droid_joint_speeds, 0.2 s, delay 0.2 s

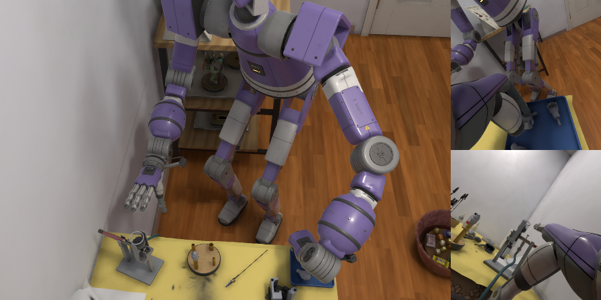R joints 26 17 -22 96 9 6 4, 535 -71 724, 74 31 -60, 55 23 80, 96, tips 46 -30 112, 26 142 99, 5 153 102, -17 145 97. L joints 73 54 -58 65 98 -99 -126, 392 368 680, -11 5 -99, 66 75 -4, 0, tips 15 -36 123, 16 -57 124, 7 -45 66, -10 -41 58. Torso joints 354. Base. Camera 1009 491 1827, -55 -34 -76, -53 85 0

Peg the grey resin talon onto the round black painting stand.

[0.00, 0.00, 0.00, 0.00, 0.00, 0.00, 0.00, 0.00, 0.000, 0.000, 0.000, 0.000, 0.000, 0.000, 0.000, 0.000, 0.000, 0.000, 0.000, 0.000, -0.18, 0.23, 0.27, 0.49, 0.27, 0.35, 0.17, 1.00, -0.005, 0.010, 0.000, 0.000, -0.009, 0.005, 0.000, 0.000, 0.005, 0.000, 0.000, 0.000, 0.000, 0.000, 0.000, 0.00]
